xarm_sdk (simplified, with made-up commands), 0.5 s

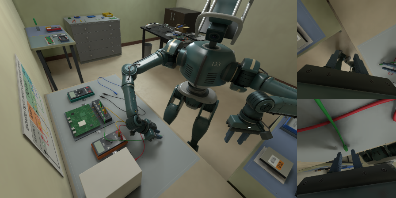R 433 -63 30, -52 47 -71, -67 -74 0, 29. L 386 261 202, 10 4 -99, 42 -91 1, 46. Base. Camera 881 98 709, -66 -36 -66, -53 84 6
right.set_servo_cartesian([432.9, -62.6, 30.2, -179.6, 44.7, -41.6])
right.set_gripper_position(222)
left.set_servo_cartesian([386.0, 260.5, 201.9, 179.7, -6.0, 25.0])
left.set_gripper_position(354)
base.move(0.0, 0.0, 0.0)

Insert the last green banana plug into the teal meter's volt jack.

right.set_servo_cartesian([432.2, -63.5, 18.5, -180.0, 45.0, -42.7])
right.set_gripper_position(159)
left.set_servo_cartesian([386.1, 260.3, 201.9, 179.6, -6.0, 25.0])
